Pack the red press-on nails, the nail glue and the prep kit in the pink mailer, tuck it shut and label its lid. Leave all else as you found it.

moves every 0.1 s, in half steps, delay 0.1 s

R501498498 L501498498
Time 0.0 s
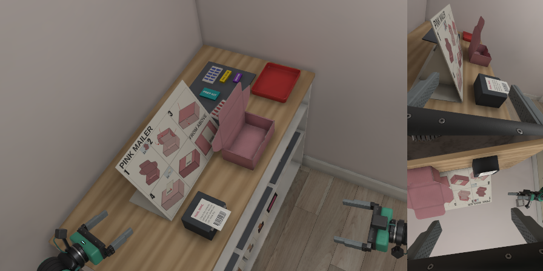C552 R558758367410522539460500408110e626791267 L399747371563522575578481440110e318765256

R501496498 L501496498
R501490498e500490500 L501490498e500490500
R501480498e500482500 L499480498e500482500
R499472498e500474500 L499472496e500474500
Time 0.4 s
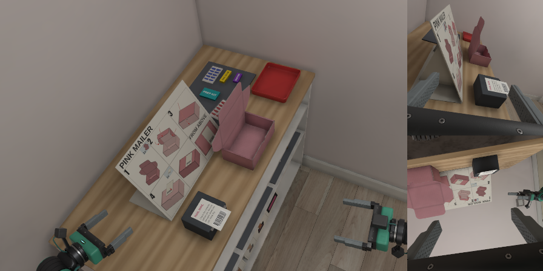C552 R558756367410522539460500408110e626790267 L399745371563522575578481440110e318764256

R499466498e500466500 L501466496e500466500
R501456498e500458500 L501458498e500456500
R501450498e501452502 L501450498e499450502
R501444498e503450505 L499444498e497446503
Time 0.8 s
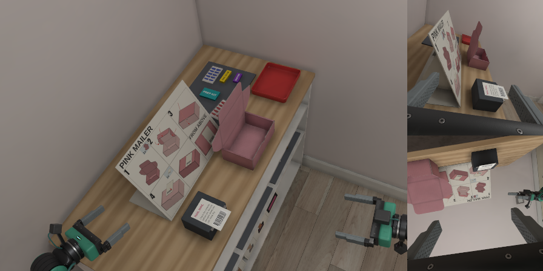C552 R558748367410522539460500408110e626783267 L399737371563522575578481440110e318757256

R501446498e503450503 L501446498e497448503
R501450498e501452502 L501450498e498450501
R501454498e500454500 L501454498e500454500
R499454498e500456500 L499454498e500454500
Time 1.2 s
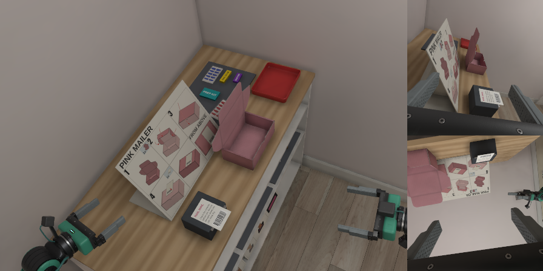C552 R558737367410522539460500408110e627773267 L399726371563522575578481440110e318746256

R499456498e500456500 L499456498e500456500
R501454498e500454500 L499452498e500452500
R501452498e500454500 L501452496e500452500
R501452496e500454500 L501452496e500452500
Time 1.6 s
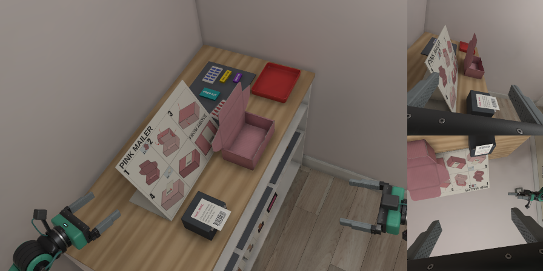C552 R558728367410522539460500408110e627763267 L399717371563522575578481440110e318737256

R501452496e502454501 L501454498e500452500
R501454498e502456501 L499456498e500454500
R499458498e499458502 L499458498e500458500
R499458498e499458502 L501456498e500456500
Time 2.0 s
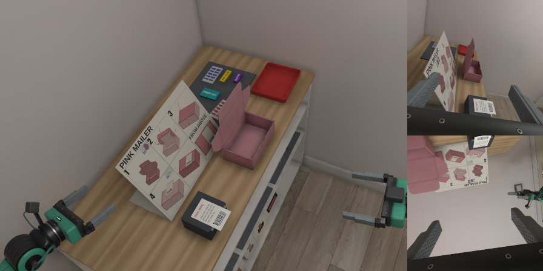C552 R558718367410522539460500408110e627753267 L399707371563522575578481440110e318727256

R501454498e501456502 L501454498e499454502
R501456498e501456502 L501456496e500456500
R501456498e500458500 L499456496e500456500
R499456498e500456500 L499456498e500454500
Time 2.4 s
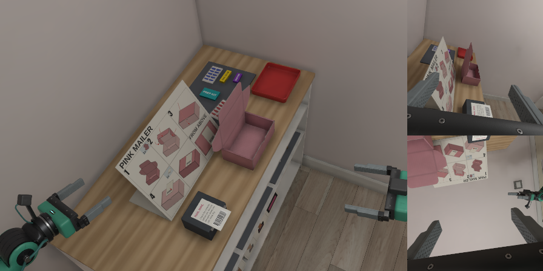C552 R558709367410522539460500408110e627745268 L399698371563522575578481440110e318718256

R501456498e500456500 L501456498e500454500
R501456498e500456500 L501456498e499454502
R501456498e500456500 L501454496e500456500
R499454496e500454500 L499454496e500454500
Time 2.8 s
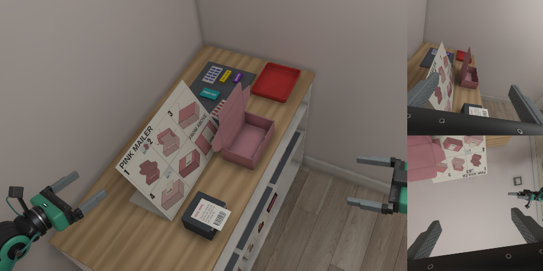C552 R558699367410522539460500408110e627733267 L399688371563522575578481440110e318707256

R499452496e502454501 L499454498e500452500
R501454498e501456502 L501454498e499454502
R501458498e499458502 L501458498e499456502
R501464498e498462499 L501464498e501462498
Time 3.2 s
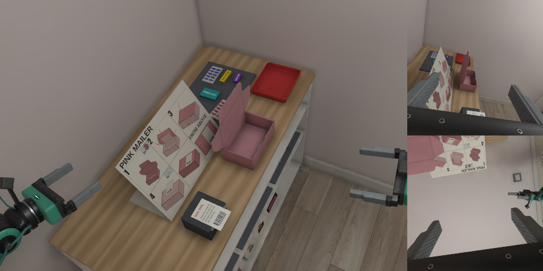C552 R558691367410522539460500408110e627726267 L399680371563522575578481440110e318699256

R501470498e497466497 L499470496e501468496
R499480498e499478498 L499480496
R499490496
L501496498
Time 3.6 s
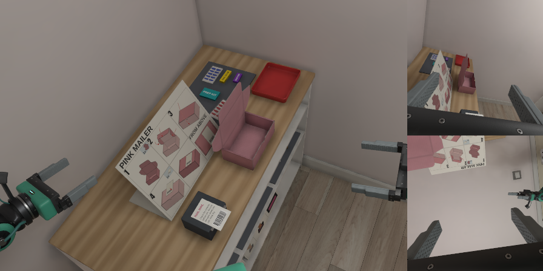C552 R557686367410522539460500408110e626719267 L399675371563522575578481440110e319693255

hold
R501496498
hold
hold
E493512
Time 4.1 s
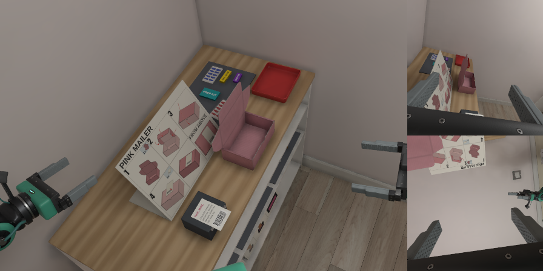C552 R558686367410522539460500408110e626719267 L399675371563522575578481440110e318693256

E479537
E464565
E456580
E459573
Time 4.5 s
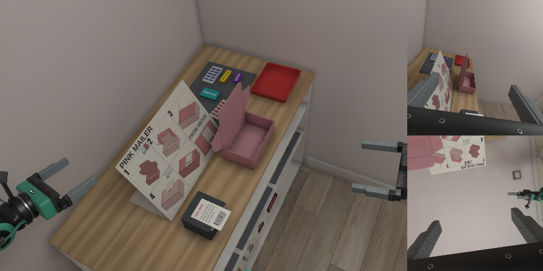C552 R558686367410522539460500408110e626719267 L399675371563522575578481440110e318693256

E473548
hold
hold
hold
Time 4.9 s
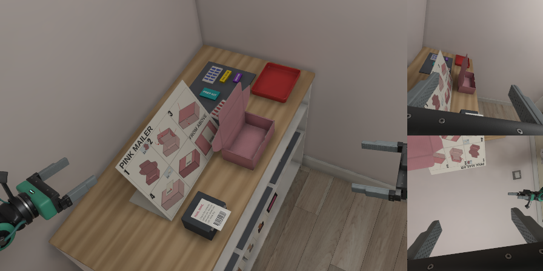C552 R558686367410522539460500408110e626719267 L399675371563522575578481440110e318693256

hold
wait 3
B502496503
B506490507
B510483513
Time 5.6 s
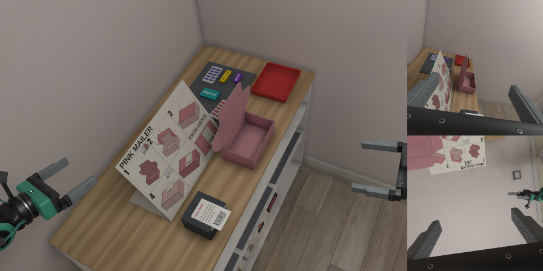C552 R557685367410522538461500408110e627719267 L399675371563522575578481440110e319693255

B513476517
B516470521
B520465525
B524460530
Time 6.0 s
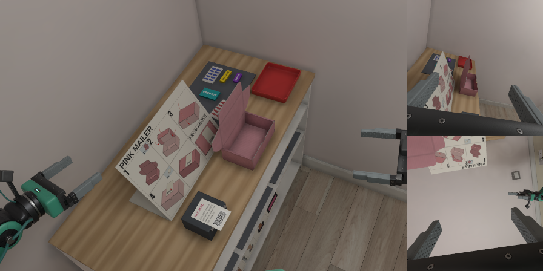C552 R560685376409522534465500406110e635719280 L402675373559522578581481444110e327692254

B527455533
B529451537
B531447539
B534443542
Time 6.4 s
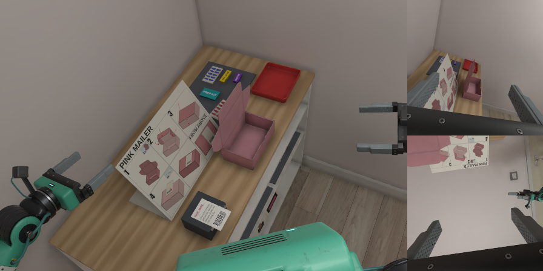C552 R565685396406522525474500403110e648719307 L408675378551522583586481452110e345692251

B536440544
B537438546
B537438546
B538436547
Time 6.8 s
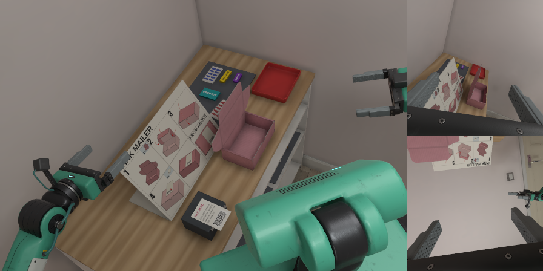C552 R569686422403522513486499401110e662719345 L415675384540522589591481463110e368692251

B538436548
B538437547
B537438546
B537439545
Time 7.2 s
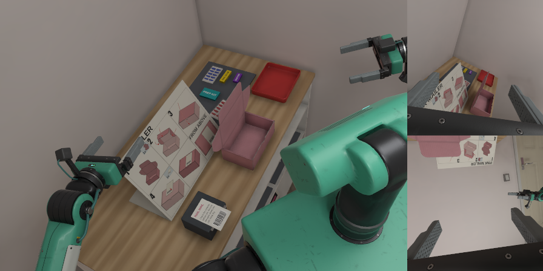C552 R569686451402522499500499400110e672719387 L422675392528522594595481476110e394693254

B535442543
B533446541
B530449538
B527453535
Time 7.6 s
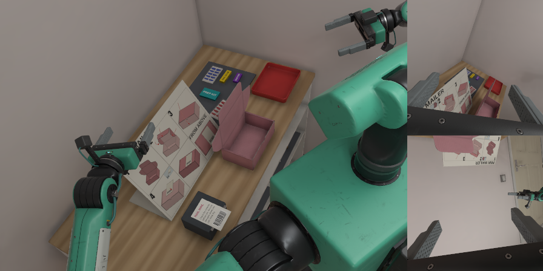C552 R565686478403522487513499401110e675719428 L427675401515522596598481489110e417693259

B524458531
B521463527
B519467523
B515473519
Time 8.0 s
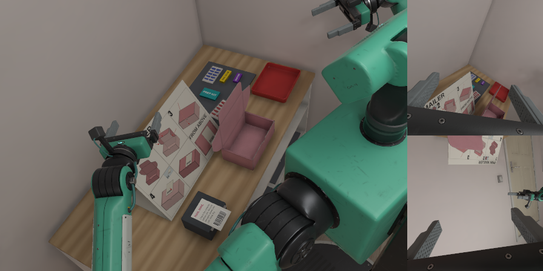C552 R560686499405522477523499403110e674719462 L430675408506522597598481499110e436693267

B511480515
B507487510
B504493505
hold
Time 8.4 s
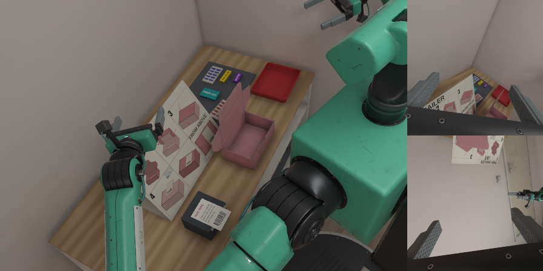C552 R557686507406522473527499404110e673719472 L431675411502522597598481503110e442693269

hold
hold
hold
hold
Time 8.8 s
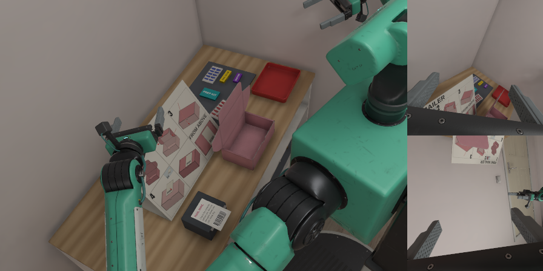C552 R557685506406522473527500404110e673719472 L431675410502522598598481503110e441693269

hold
R501498496501500501500
R500496494504498501500
R498494490507494504500
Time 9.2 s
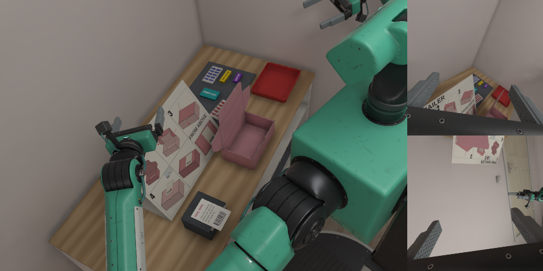C552 R557686506406522474527500404110e673719472 L431675410502522598598481503110e441693269

R495492488513490506500e495498509
R494492486516490509500e495496509
R492490482520488510500e494498510
R490486478525484514500e489500512
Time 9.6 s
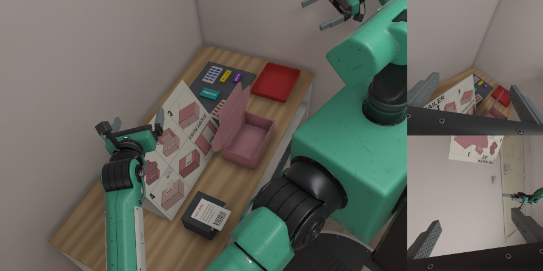C552 R556684504407520470532509406110e672719473 L431675410502522598598481503110e441693269

R489486477529482515500e485500514
R489486477532482518500e484502515
R487486475535480521500e483502517
R485486478538478523500e480502520
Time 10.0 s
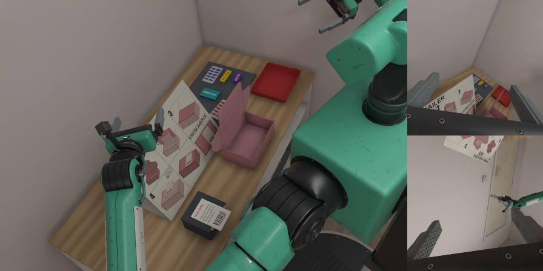C552 R553682500409517462541532415110e670719476 L431675410502522598598481503110e441693269

R482488481541478526500e476502521
R479494487544480529500e470508522
R476500494546480530500e465510525
R468510503550480531500e456512528
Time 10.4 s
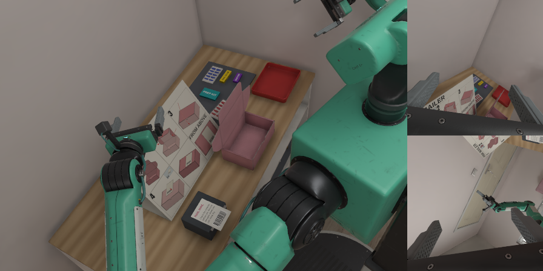C552 R549680496413512453544562435110e665720480 L431675410502522598598481503110e441693269

R457522515553482531500e447512533
R443534525556484528500e436514536
R432544531557484526500e426512538
R423552533559482523500e419506540
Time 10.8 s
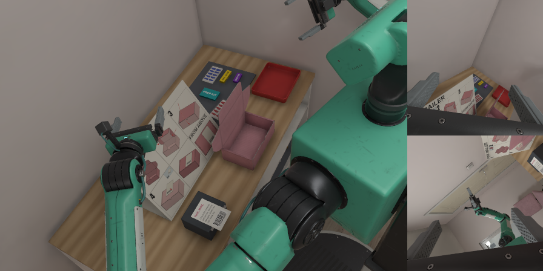C552 R538685500418513445532591475110e650724488 L431675410502522598598481503110e441693269

R417558530559480521500e415500542
R413558522559478518500e413494543
R410558517563474516500e411486544
R412554515565472515500e409476542
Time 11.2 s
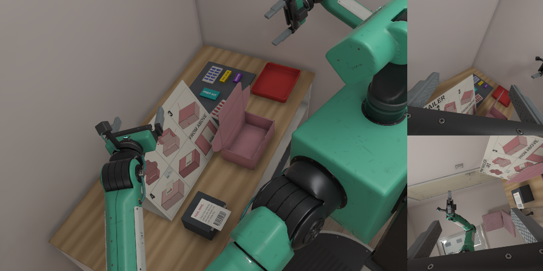C552 R522696505423523440519597514110e636724495 L431675410502522598598481503110e441693269

R414552512563468513500e409468539
R420550509563464510500e410460538
R425544509563462510500e413454535
R433538513561460509500e415448532
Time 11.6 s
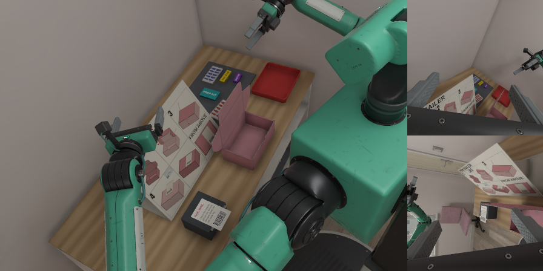C552 R503708508435544438500582558110e617717503 L431675410502522598598481503110e441693269

R441534515560458505500e418444529
R449528519558458504500e424438526
R456520522555458501500e429436520
R465512528552458501500e433436515
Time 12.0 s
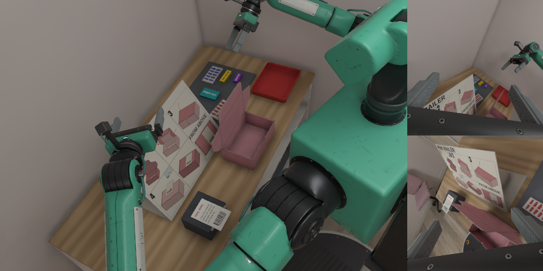C552 R490716511451566444473550582110e600706509 L431675410502522598598481503110e441693269

R470504527548458500500e437438511
R475498528544458499500e441440506
R480492528540460498500e445440505
R485488526535464496500e451446502
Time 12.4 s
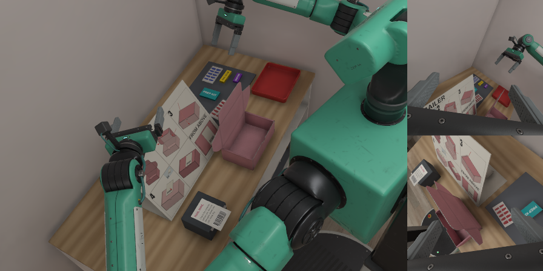C552 R483717517466584457446520582110e588693511 L431675410502522598598481503110e442693269

R487484523530468497500e455448500
R490482520524472497500e463458497
R494482519520476496500e467464495
R497484516517482496500e471468496
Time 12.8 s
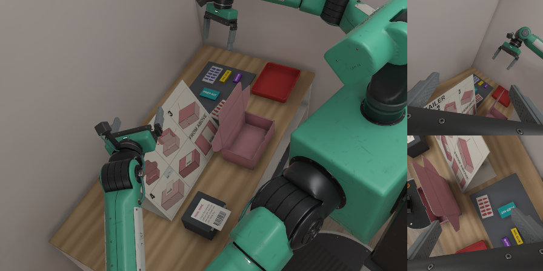C552 R479714523478593471426504567110e578680511 L431675410502522598598481503110e442693269

R498486511513486498500
R500490506508490499500
R502496504
hold
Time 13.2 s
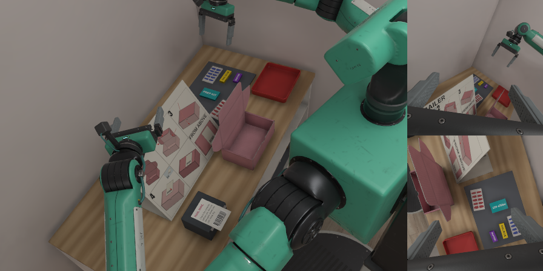C552 R478712525482595476420500561110e576677511 L431675410502522598598481503110e442693269

R503498500500500500500
R504498498
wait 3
R506496500
R507496498
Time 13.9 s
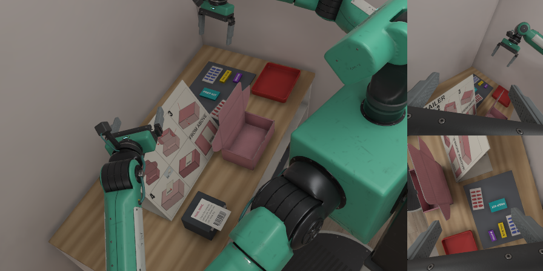C552 R478712525482596476420500560110e575677511 L431675410502522598598481503110e442693269

hold
hold
hold
R503500500 L504500498
R503510500e494510498 L504510498e497506500
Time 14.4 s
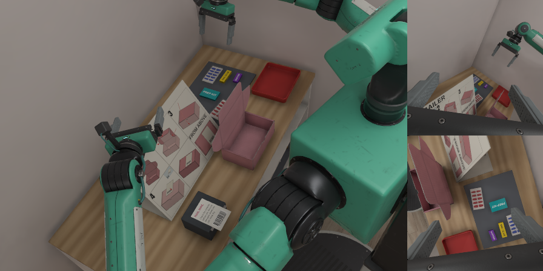C552 R478712525482596476420500560110e576677511 L431675410502522598598481503110e442693269

R503528500e496526499 L504526498e497522500
R503544500e496542499 L504542498e497538500
R503552500e496550499 L503552500e499546501
R503552500e496552499 L503554500e500548500
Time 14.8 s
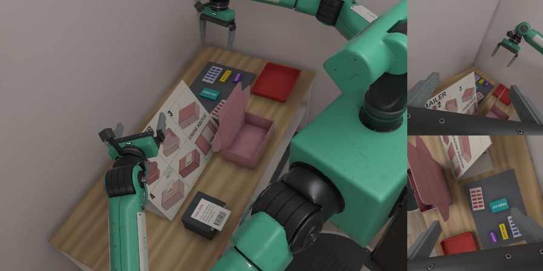C552 R478721525482596476420500560110e576685511 L431683410502522598598481503110e442702269

R504546498e496548499 L504548498e499542501
R504540498e494544498 L504540498e497536500
R504532498e494538498 L504532498e496530502
R503516500e493524499 L504516498e493516502
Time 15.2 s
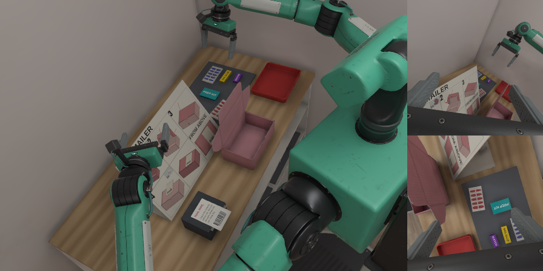C552 R478729525482596476420500560110e576692511 L431692410502522598598481503110e442709269

hold
hold
hold
hold
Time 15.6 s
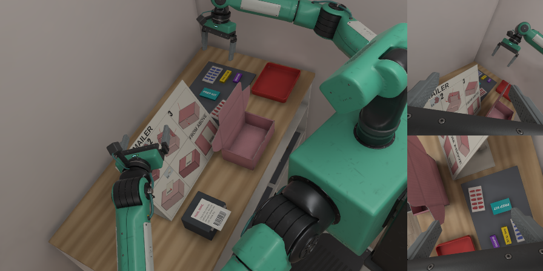C552 R478730525482596476420500560110e576695511 L431693410502522598598481503110e442712269

R503546500500500500468
R503590500
R503602500
R503584500501500501500
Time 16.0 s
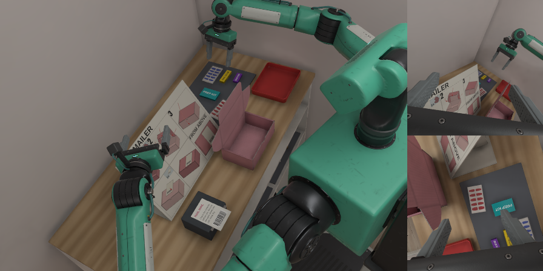C552 R478745525483596476420500560078e577703510 L431693410502522598598481503110e442712269

R503580497
R503588497e494536492
R501592499
R500592500
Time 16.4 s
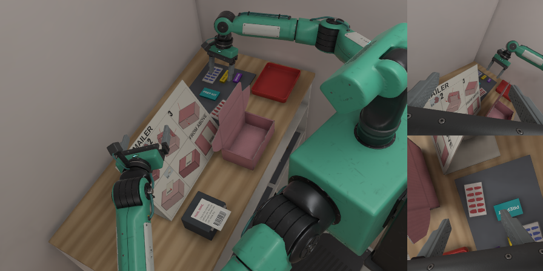C552 R478760525482596477420500560078e577709509 L431693410502522598598481503110e442712269

R500590497
R500586494
R497582489
R492578485
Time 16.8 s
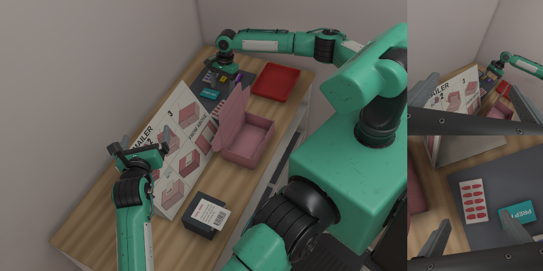C552 R477782524482596476420500560078e575720505 L431693410502522598598481503110e442712269

R488574481e470528479
R486566480
R492540485
R500514494
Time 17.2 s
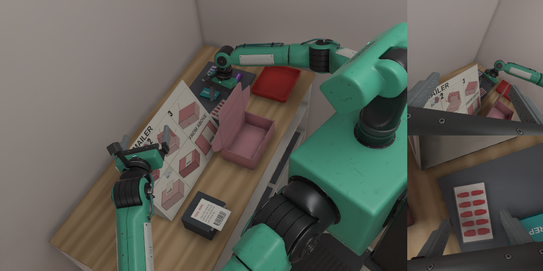C552 R474795520482596476420500560078e571724502 L431693410502522598598481503110e442712269

hold
R503496500
hold
hold
R500496500
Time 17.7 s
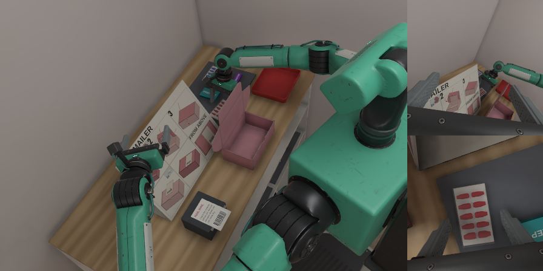C552 R474795520482596477420500560078e571725501 L431693410502522598598481503110e442712269

hold
hold
hold
R501512493
R501524487500500500497
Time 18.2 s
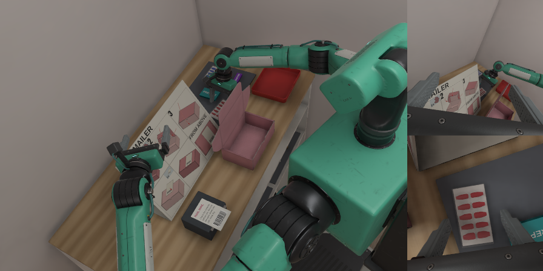C552 R474795520482596477420500560078e570725501 L431693410502522598598481503110e442712269

R502526489
R504518496500500500497
hold
R503502500500500500497
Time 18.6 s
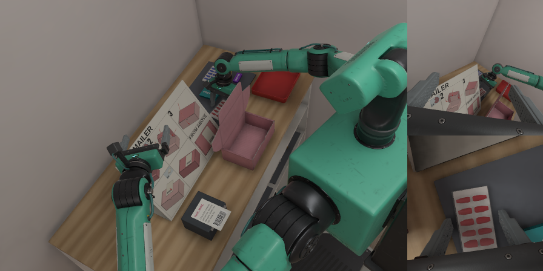C552 R474800518482596477420500560072e570727500 L431693410502522598598481503110e442712269

hold
R503498500500500500497
hold
R503498500500500500497
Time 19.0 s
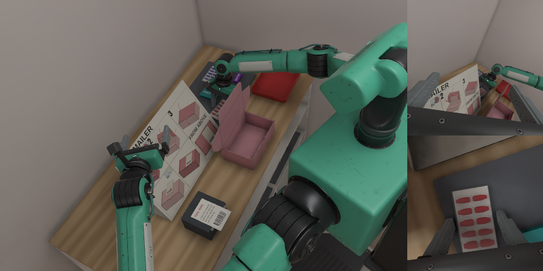C552 R474801518483596477420500560066e569727499 L431693410502522598598481503110e442712269

hold
R503498500500500500497
hold
R503498500500500500497
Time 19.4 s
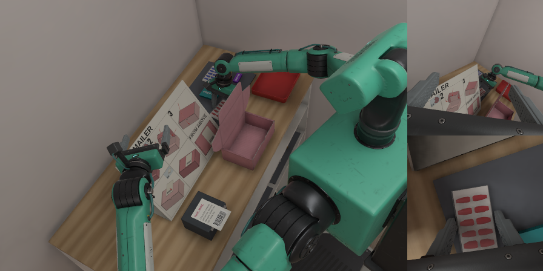C552 R474801518483596477420500560060e569727499 L431693410502522598598481503110e442712269

hold
R503498500501500501497
hold
R503498500500502500497
